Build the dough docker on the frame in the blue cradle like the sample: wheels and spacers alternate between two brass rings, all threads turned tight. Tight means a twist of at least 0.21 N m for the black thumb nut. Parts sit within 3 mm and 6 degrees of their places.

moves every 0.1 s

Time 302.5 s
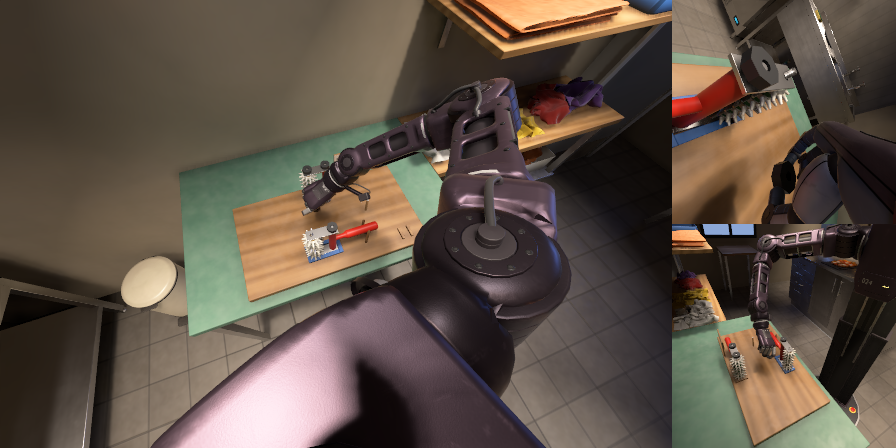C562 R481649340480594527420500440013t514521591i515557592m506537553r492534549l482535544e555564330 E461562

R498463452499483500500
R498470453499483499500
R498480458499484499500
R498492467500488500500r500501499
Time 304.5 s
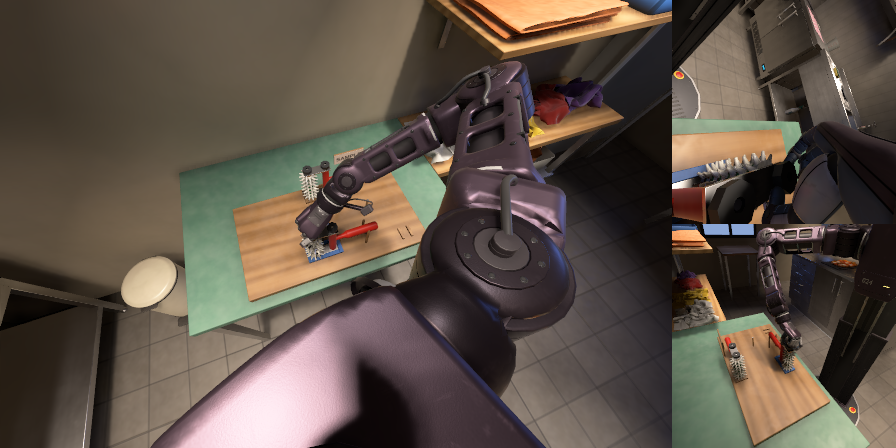C562 R480642316473594520441500419013t514521590i515557592m506537553r492536547l481535543e556560331 E461562

R500500499
hold
hold
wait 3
Rr500501500
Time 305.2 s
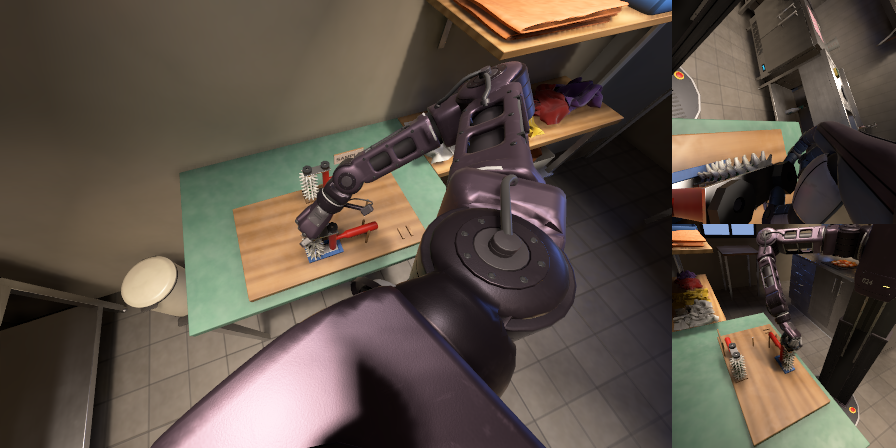C562 R480642316473594520441500419013t514521591i514557592m506537553r492536547l481535543e556560331 E461562

Rt500502500i500497499
Rt500499500i500501500r500499500
Rt500497500i500502500r500499500
Rt500495500i500504500
hold
R499499499t500498500i500503500m500500501r500500501l500500501
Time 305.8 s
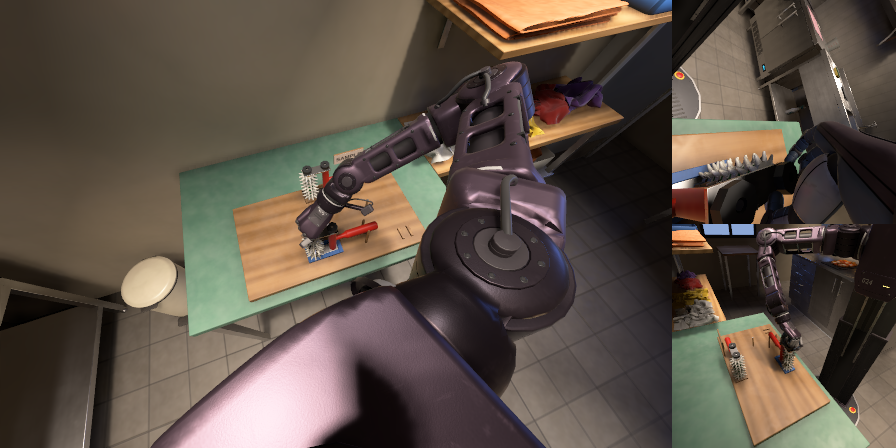C562 R480642316473594520441500419019t514517591i514560592m506537553r492535547l481535543e556560330 E461562

Rm500499505r500500503l501498502
Rm500500505r500499503l501497503
R499497499500496499500m500500505r500499505l500499503
R499494499499489498500m500500505l500500503
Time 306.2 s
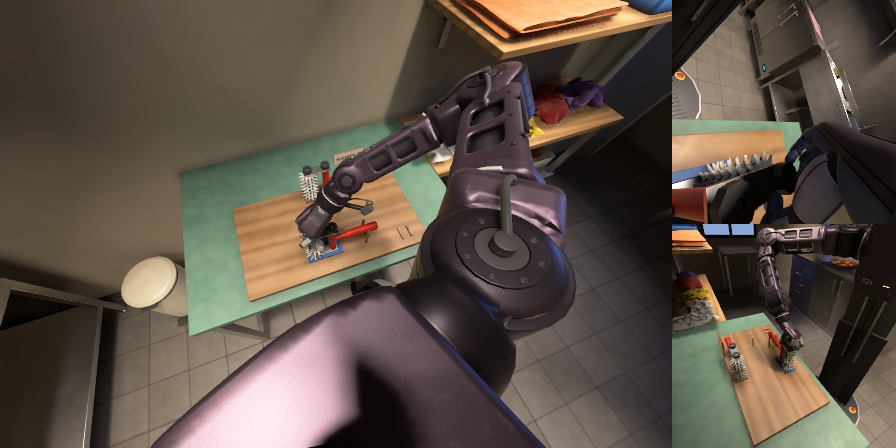C562 R480642316473594519442500418021t514516591i514562592m506537558r492534551l482533546e555560331 E461562

R499493499498474495500i499500499r500500503l501499502
R499492499497455492500l501499502
R498493498497442490500r500500502e450501516
R498495499499437488500l500500501e436499516
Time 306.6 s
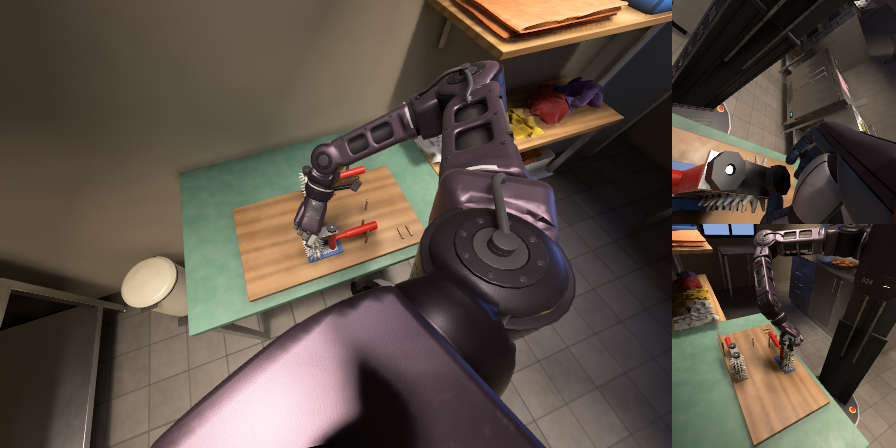C562 R480639315476597503490501400021t514516591i514562591m506537562r492534554l482532549e545561334 E461562

R498499499502436488500e430498512
R498503498505436488500e426489507
R499505498507436489500r500500501l500501501e421481500
R500507499510436491500e422476493
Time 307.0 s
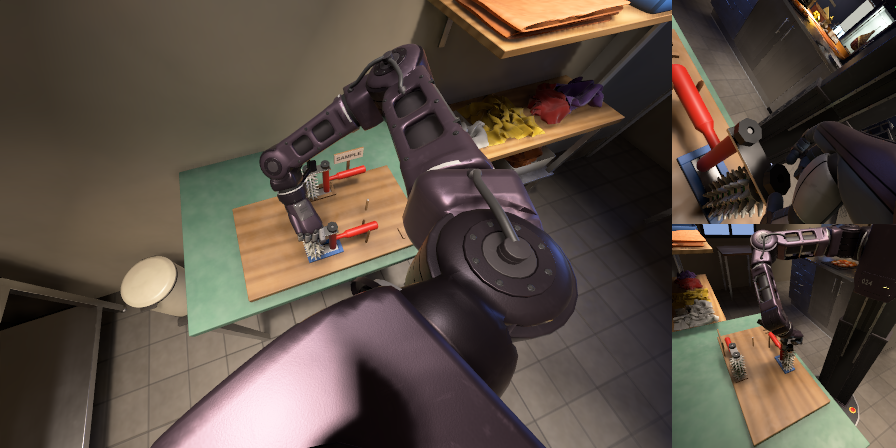C562 R480640315493600494569500428021t514516591i514562591m506537562r492534555l482532550e517557337 E461562

R500505500508451494500e441481490
R501503500505474497500e471490494
R501500500502492499500
hold
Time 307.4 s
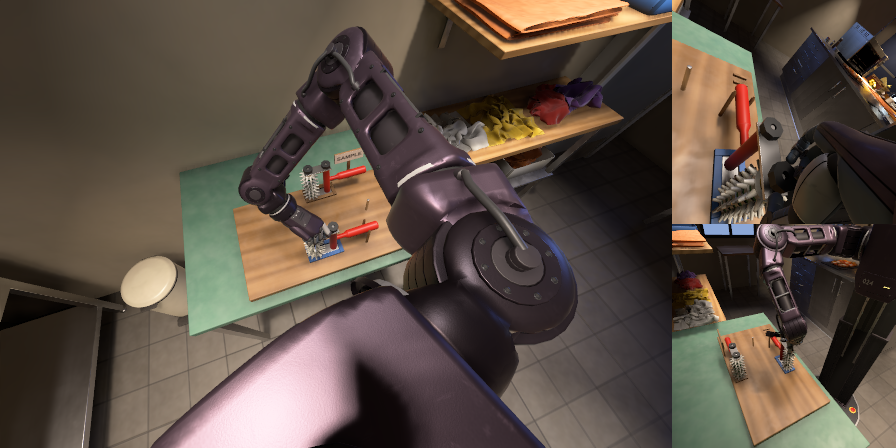C562 R481641315500600499593500464021t514516591i514562591m506537562r492534556l482533550e503552335 E461562

hold
R499500499501501499500t501505500i501495500
R499501499501502499500
Ri500495500
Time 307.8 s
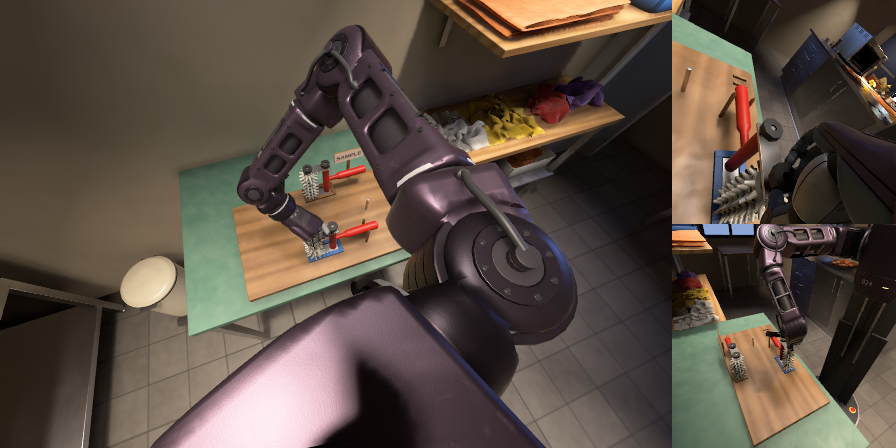C562 R481641315501600500593499463016t514519591i514559591m506537562r492534556l482533550e502552335 E461562

Rt500503500i500495501
Rt499498500i500499500
R500500499500504500500t500502498i501497498m500500499r500500499l500500499
R499500499500522500500t500507497i501493496m500500497r500500497l500500498
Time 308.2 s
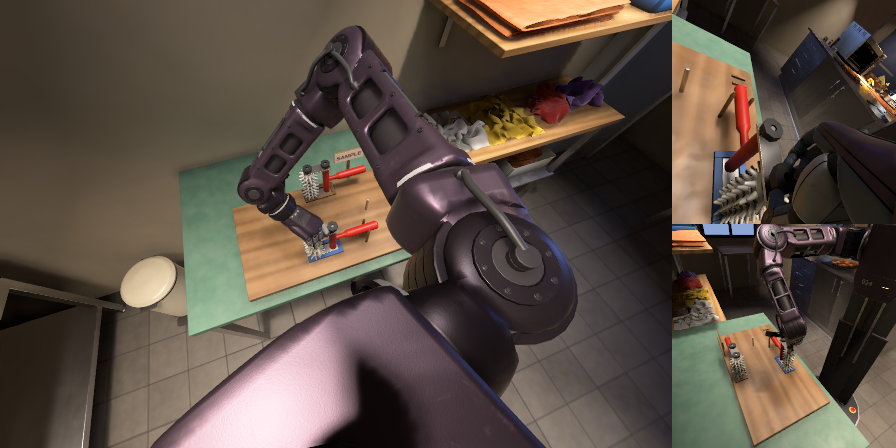C562 R481641315501600500593499463015t514519591i514557592m506537562r492534556l482533550e503552335 E461562

R499501499500542501500t501509497i502492496e525506506
R499500499500554501500m500500497r500500498l501500498
R499500499500558500500t501509498i501490497m500500497r500500498l501500498
R499500499500558500500i501490497r500500498e553514504
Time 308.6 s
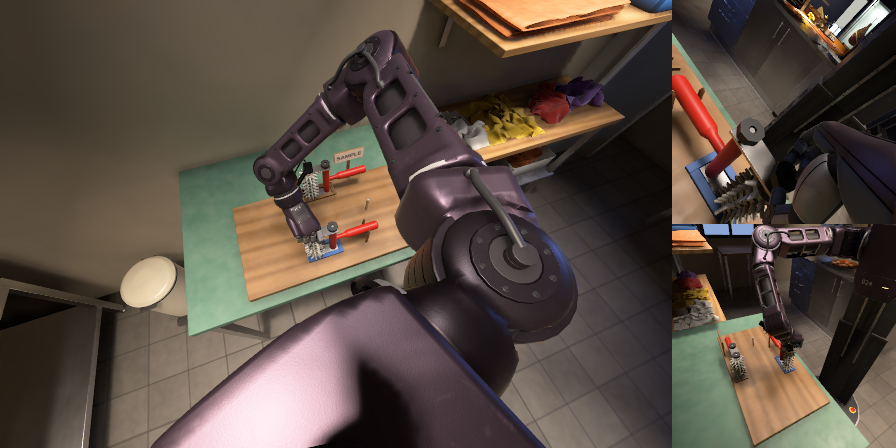C562 R481641315500600500551500414012t514522590i515556591m506537558r492534552l483533547e515555337 E461562

R499500499500559500500m500500497r500500498l500500498
R500500499500559500500t502509497r500500498l500500498
R500500499500558500500
R499500500501558500500m500500498r500500498l500500498e551502491
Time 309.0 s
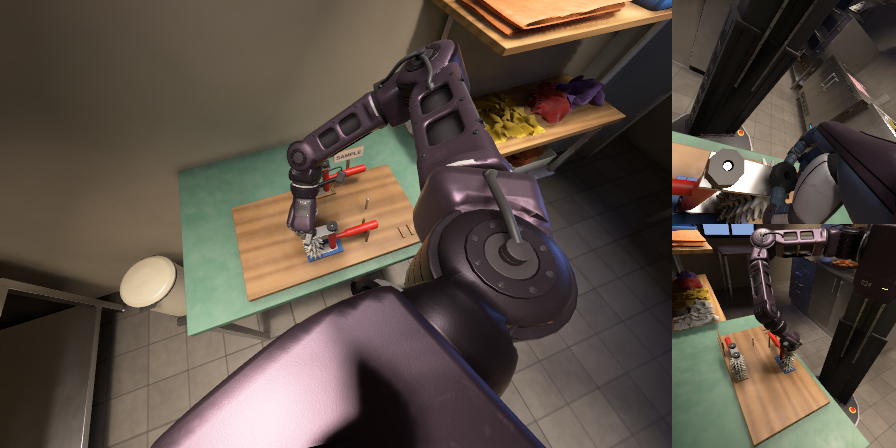C562 R480640315501600500475500403012t514522590i515555591m506537555r492534550l482533545e535557337 E461562

R500500499501555501500
R500500499500537501500e531504491
Rm500501499r499501499l500501499
hold
